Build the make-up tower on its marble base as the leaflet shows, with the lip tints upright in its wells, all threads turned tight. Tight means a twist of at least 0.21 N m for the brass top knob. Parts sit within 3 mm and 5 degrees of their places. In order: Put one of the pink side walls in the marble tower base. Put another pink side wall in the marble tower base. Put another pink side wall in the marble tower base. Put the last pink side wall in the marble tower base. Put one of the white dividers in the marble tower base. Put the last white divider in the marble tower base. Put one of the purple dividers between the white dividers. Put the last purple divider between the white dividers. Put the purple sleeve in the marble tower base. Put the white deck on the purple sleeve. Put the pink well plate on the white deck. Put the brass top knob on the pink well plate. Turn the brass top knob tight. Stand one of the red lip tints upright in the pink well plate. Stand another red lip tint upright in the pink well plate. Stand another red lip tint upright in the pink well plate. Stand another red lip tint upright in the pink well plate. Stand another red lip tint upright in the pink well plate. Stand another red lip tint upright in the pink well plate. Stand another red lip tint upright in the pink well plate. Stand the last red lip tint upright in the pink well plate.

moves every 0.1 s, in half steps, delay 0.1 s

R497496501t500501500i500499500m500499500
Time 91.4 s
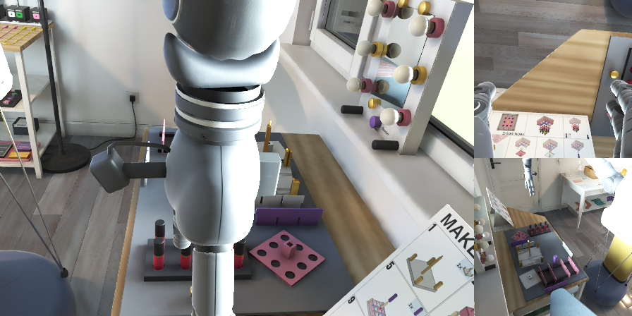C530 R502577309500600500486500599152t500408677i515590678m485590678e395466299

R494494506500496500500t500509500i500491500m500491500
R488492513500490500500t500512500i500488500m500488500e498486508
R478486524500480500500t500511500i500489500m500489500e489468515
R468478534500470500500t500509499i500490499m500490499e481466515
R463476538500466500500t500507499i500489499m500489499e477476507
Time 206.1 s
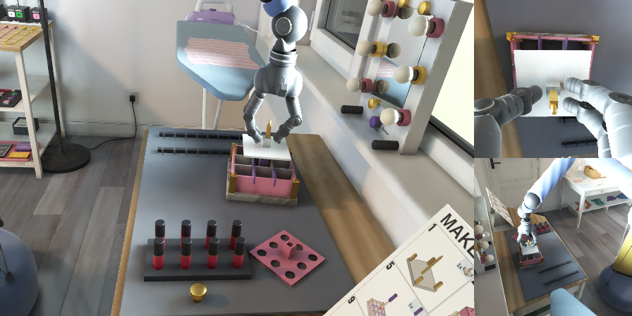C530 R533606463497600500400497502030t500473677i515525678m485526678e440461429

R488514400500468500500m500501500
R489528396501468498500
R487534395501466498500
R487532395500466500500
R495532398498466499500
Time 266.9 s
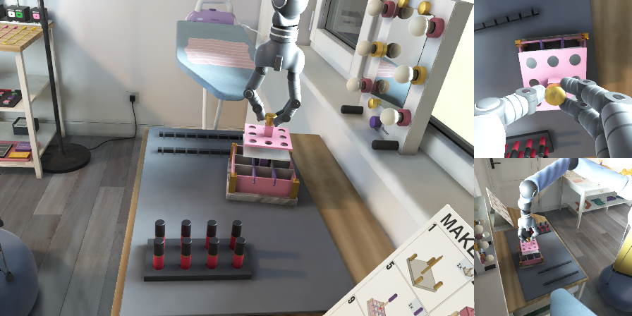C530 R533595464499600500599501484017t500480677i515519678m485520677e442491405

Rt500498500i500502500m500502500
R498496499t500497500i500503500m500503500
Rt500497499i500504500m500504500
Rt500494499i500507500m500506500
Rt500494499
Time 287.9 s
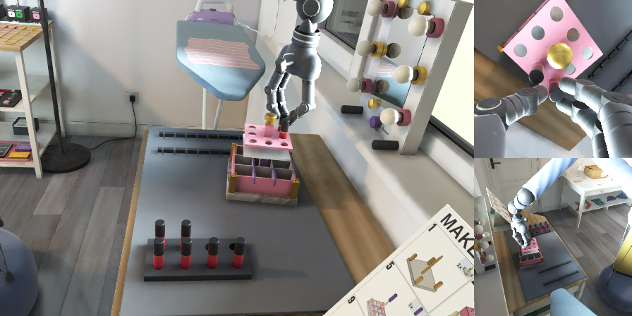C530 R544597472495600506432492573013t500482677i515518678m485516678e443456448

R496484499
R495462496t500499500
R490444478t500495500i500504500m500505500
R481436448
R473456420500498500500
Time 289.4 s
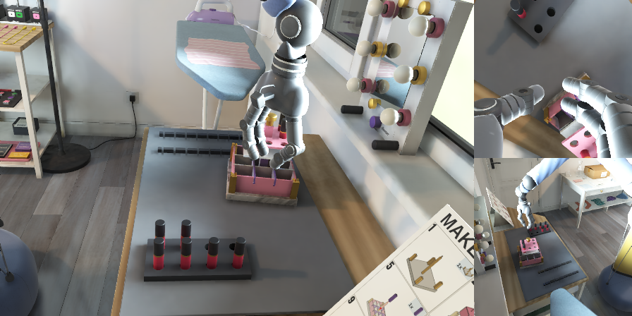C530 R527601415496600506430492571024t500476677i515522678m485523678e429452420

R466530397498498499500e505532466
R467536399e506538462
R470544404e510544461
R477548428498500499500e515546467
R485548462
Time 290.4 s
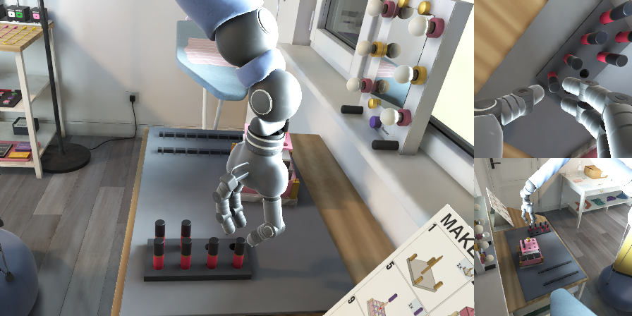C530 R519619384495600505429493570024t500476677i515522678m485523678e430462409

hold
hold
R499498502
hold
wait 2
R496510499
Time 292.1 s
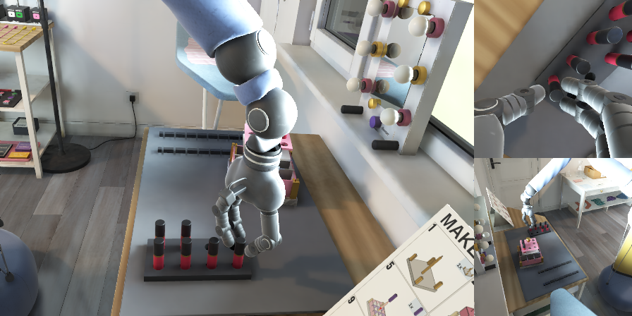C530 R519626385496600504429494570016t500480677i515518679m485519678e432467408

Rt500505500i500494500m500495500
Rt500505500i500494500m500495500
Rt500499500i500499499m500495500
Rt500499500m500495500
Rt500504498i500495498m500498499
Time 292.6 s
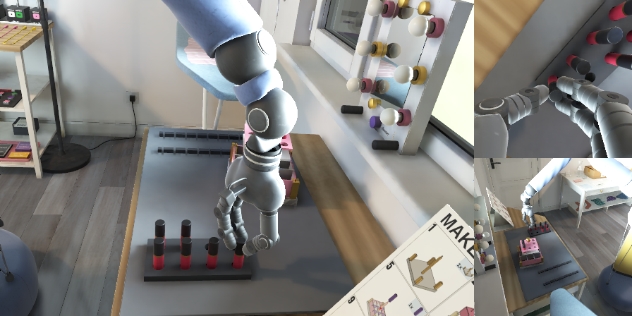C530 R519626385496600504429494570009t500482677i515514678m485513679e432467408

Rt500509497i500493498m500498498
hold
hold
R497474501t500506498m500497499
R496450505
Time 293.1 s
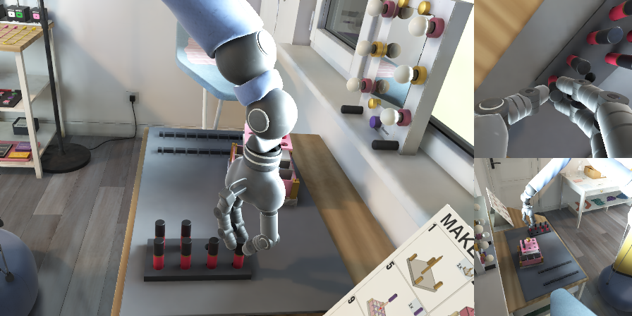C530 R519626385495600504429494570006t500484677i515514679m485513678e432466408

R495430530500498500500t500506498i500493498
R492424558
R489434582t500507498m500496499
R487450594t500508497
R488458603500498500500i500492497
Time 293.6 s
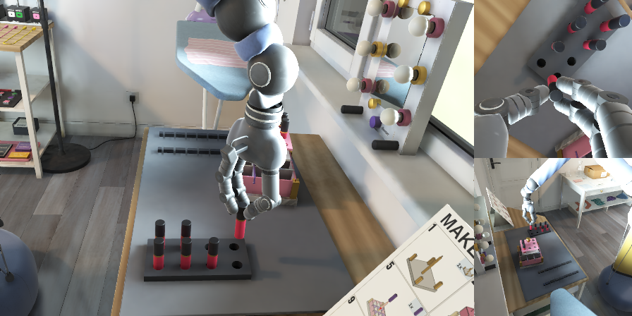C530 R517609401496600504428494570006t500485677i515514679m485513678e426452415

R488458603m500496498e498472539
R486458603500498500500
R486456603
R486454603502498501500
R486456603
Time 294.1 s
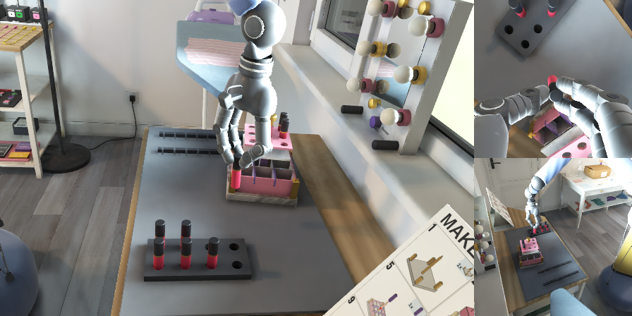C530 R514599426496600503428495569006t500485677i515514679m485513677e422442425

R486458603501498503500
R488458603500498500500
R493458603500498500500e507498513
R501460601e514516494
R528470591502498501500e535532503
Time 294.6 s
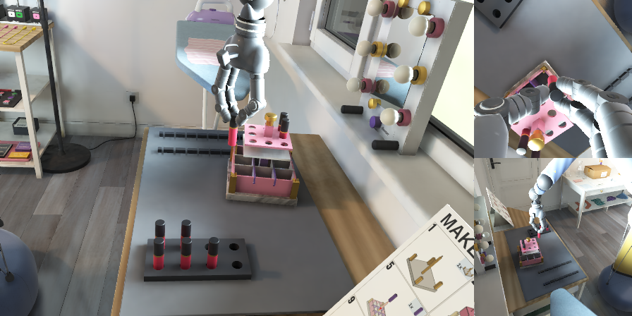C530 R512588457496600502426496567006t500485677i515514679m485513677e420437430

R559480580e554538534
R582492564500498500500
R590500547500498500500
R569508528
R540514513
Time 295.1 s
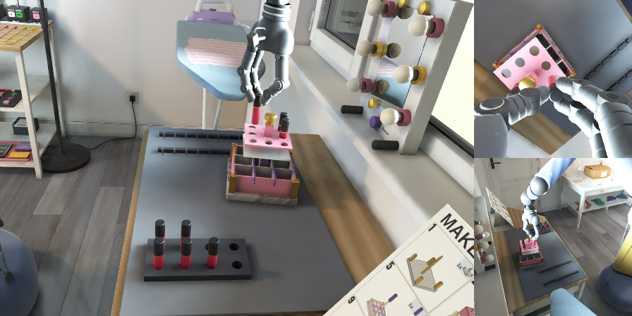C530 R530586472495600502425495566006t500485677i515514679m485513677e434446443

R516510503
R504500501501498498500
hold
R497496501
hold
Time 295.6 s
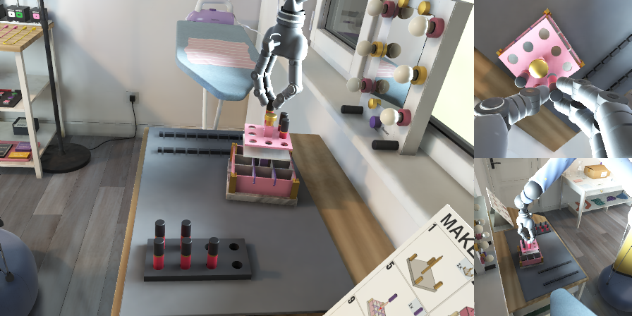C530 R534588473495600502425495566006t500485677i515514679m485513677e436448444

hold
hold
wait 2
R496494499
hold
hold
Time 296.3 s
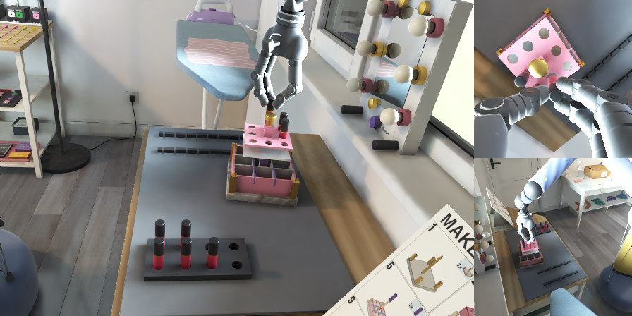C530 R534588473495600502425495566006t500485677i515514679m485513677e436448444

hold
R496500499499500502500
R499504497499502504500
R498508499
R498510499499500502500
R496514499
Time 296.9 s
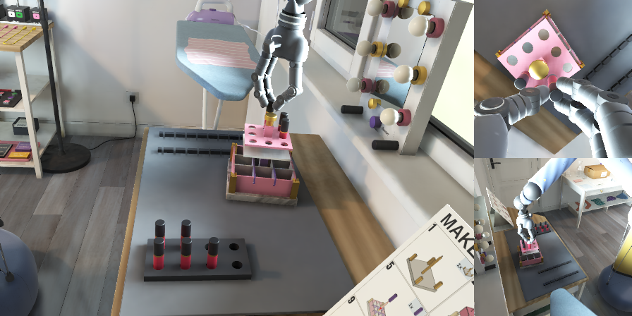C530 R534591473493600502425494566006t500485677i515514679m485513677e438450446

R496520499
R496524499
R498522499
R497514501
R496506501
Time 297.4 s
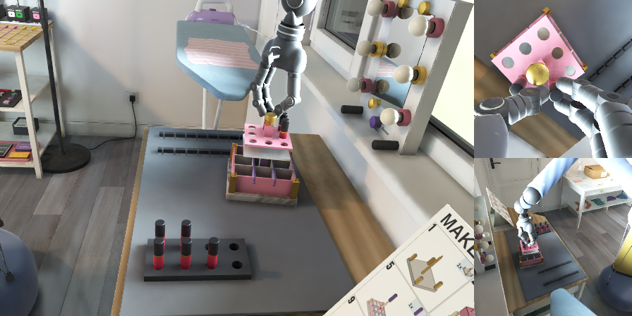C530 R534597473493600502425494566006t500485677i515514679m485513677e440453445

hold
hold
R498496499
hold
hold
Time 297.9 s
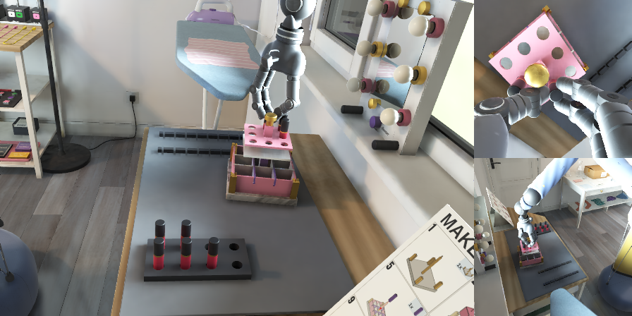C530 R534597473493600502425494566006t500485677i515514679m485513677e440453445

Rt500508497m500497500
Rt500504498i500496498m500499499
Rt500499500i500499500m500499500
Rt500498500i500501500m500501500
Rt500497500i500503500m500503500
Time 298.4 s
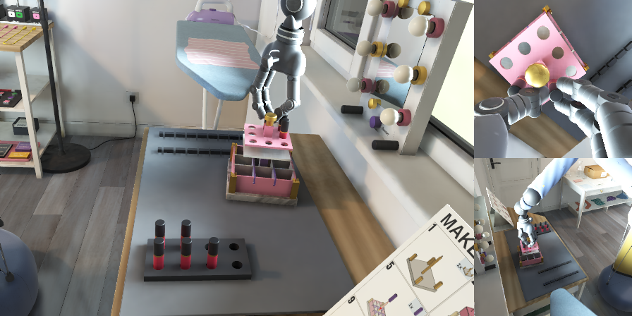C530 R534597473493600502425494566008t500483677i515514679m485513678e440453445

Rt500497500i500504500m500504500
Rt500497500i500504500m500504500
hold
Ri500502500
R496486501i500501499
R496466501i500500499m500501500
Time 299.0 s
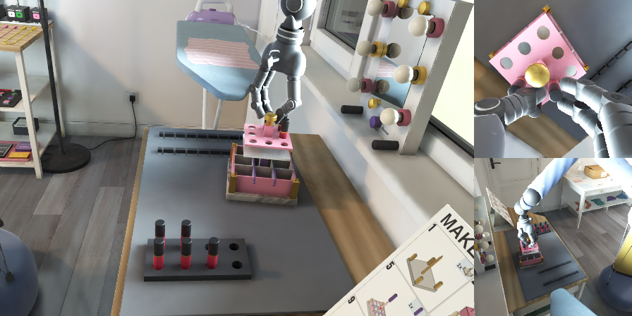C530 R534597473493600502425494566016t500479677i515519679m485518678e440453445

R495440496
R491414489
R479424468t500497500i500504500m500504500
R463470438500502500500e475482467
R453514416t500497500e479498447
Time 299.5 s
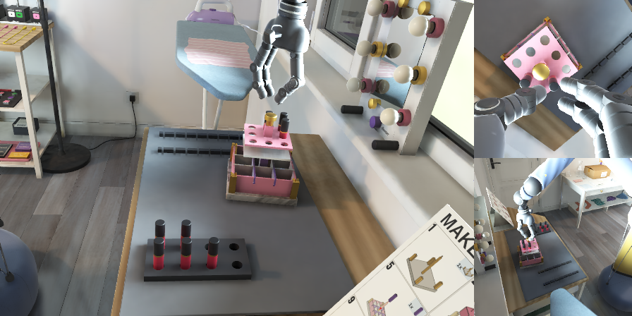C530 R532582468494600502425494566019t500478677i515520678m485520678e431444441

R453534411500502500500e483510440
R451538415500504500500m500501500e485514441
R451538417e485512443
R449536417501502498500e485512447
R449536415e485516449
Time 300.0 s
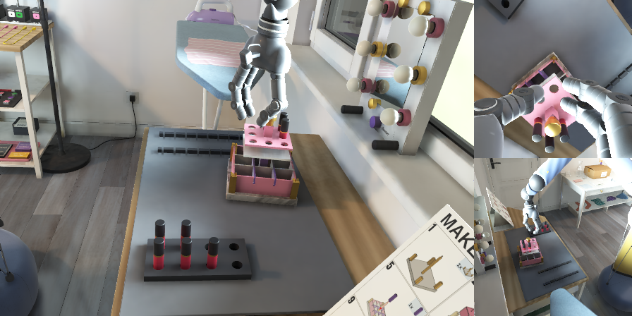C530 R519592444494600503427494568024t500476677i515522678m485522678e424444423

R449536415500502500500e486518451
R451538415500504500500
R451538415
R451538415500502500500
R451536415
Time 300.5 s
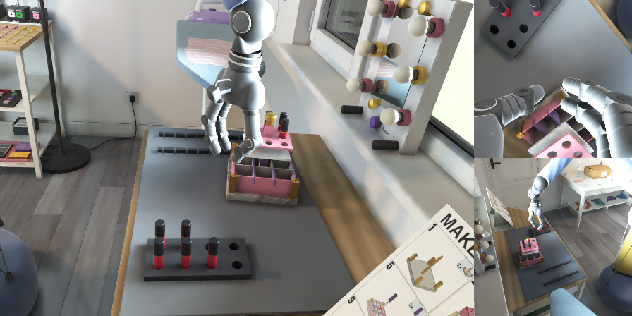C530 R507603421495600504428494570024t500476677i515523678m485522678e417447410

R451538415500502500500
R451538415e491518468
R449538415499504497500e493520468
R459534430
R472530457
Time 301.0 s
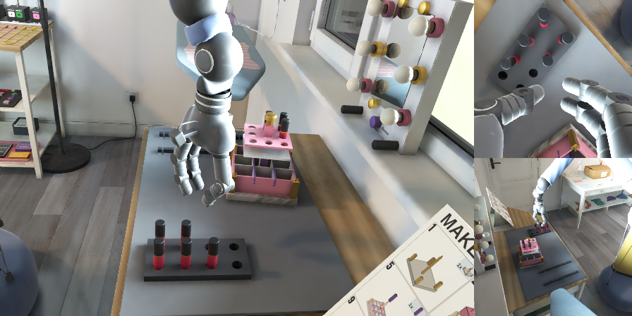C530 R494614398496600504430494571024t500476677i515523678m485522678e412450400

R486522479500500500500
R494510492
R497502497
hold
hold
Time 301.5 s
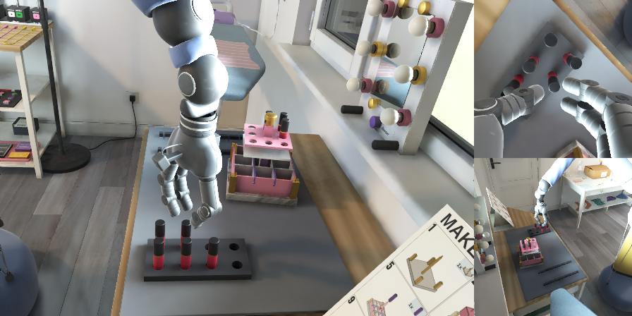C530 R492619394496600505430494571024t500476677i515523678m485522678e413451398

hold
hold
hold
R499498502
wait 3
R497510501
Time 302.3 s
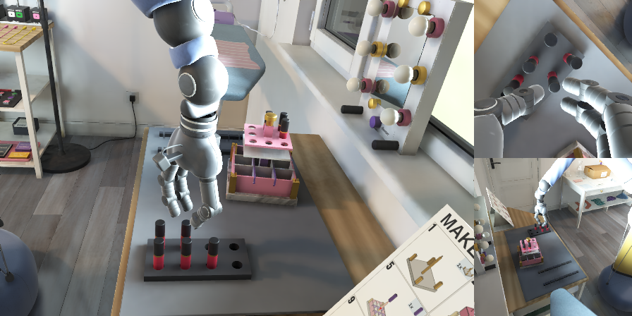C530 R492619394496600504430494572024t500476677i515523678m485522678e413452399

R496526501
R496534499
R498528499
R498514499
hold
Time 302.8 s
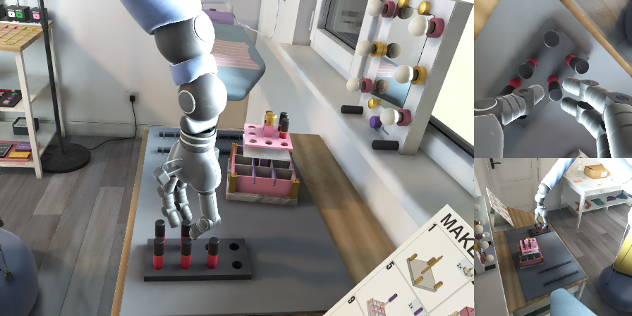C530 R492627394496600505430494571024t500476677i515523678m485522678e416456397

hold
Rt500505500i500496500m500496500
R497498501t500506500i500495500
Ri500495500m500495500
Rt500506500i500495500m500495500
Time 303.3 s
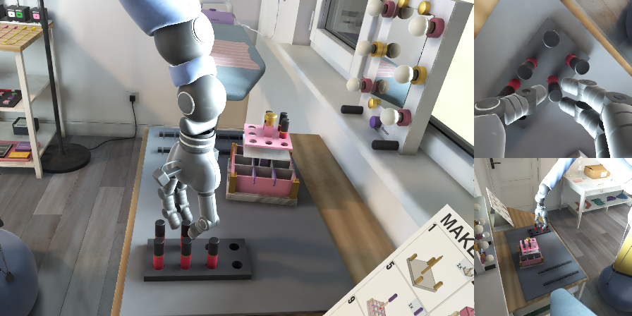C530 R492627394496600504430494571015t500481677i515519678m485519678e416457397

Rt500506500i500495500m500495500
Rt500506500i500495500m500495500
Rt500500499i500500499m500495500
Ri500500499m500495500
Rt500500499m500494500
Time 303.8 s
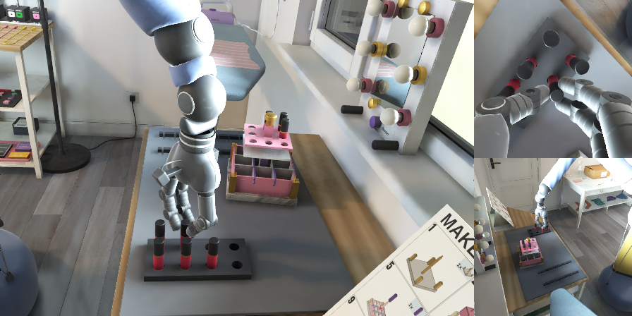C530 R492627394496600504430494571009t500483677i515517678m485513678e416456397

Rm500494500
Rm500499499
Rt500505498i500497499m500498498
Rt500508497i500495498m500496497
Rt500508497i500494498m500495498
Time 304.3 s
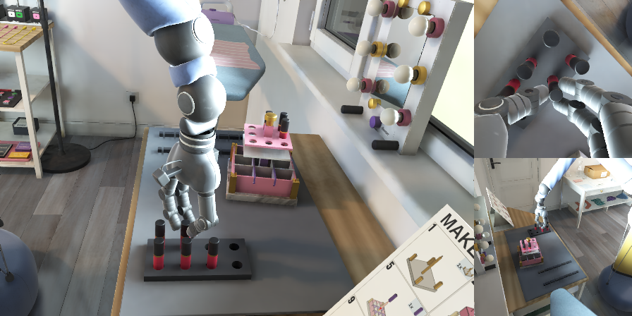C530 R492627394496600504430494571007t500484676i515516678m485511678e416456397

Rt500505498i500495499m500496499
hold
Rm500497499
hold
hold
R498474499
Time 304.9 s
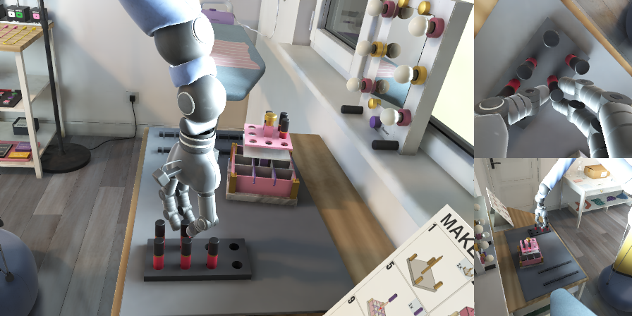C530 R492627394496600504430494571006t500485676i515516678m485510678e416456397

R499450502
R510426516498490499500
R524416531498480499500
R541430551500472500500
R550452560500466500500e539492556
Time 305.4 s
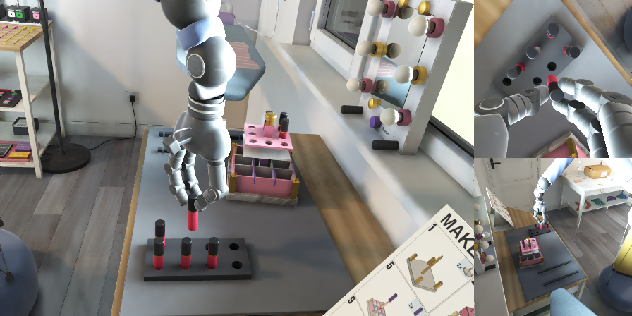C530 R499609402496600503420495559006t500485676i515516678m485510678e413447405

R554466561499462502500t500505498i500495498
R553466563499462502500
R551466564500462500500
R551466563501462498500
R550466562500462500500
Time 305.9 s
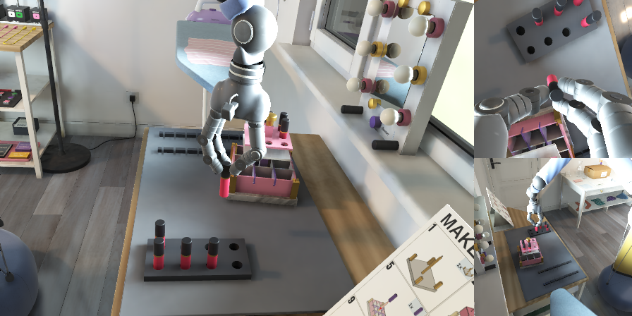C530 R512601417494600500405494531006t500485676i515516678m485510678e423444422

R551466563500462500500
R553466563500462500500
R550468562501464503500
R551466563501462503500e540512573
R551466563500462500500e537514575
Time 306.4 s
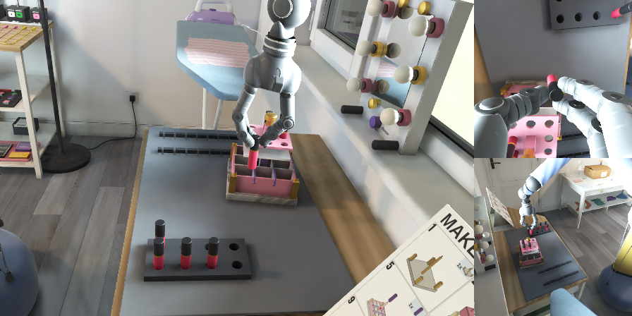C530 R527593435492600498400492496006t500485676i515516678m485510678e431443441

R550466562500464500500e535516570
R550466562501464503500t500506498i500494498e535522568
R552466561501462503500t500505498i500495498
R548474559501464503500
R534496544502474501500
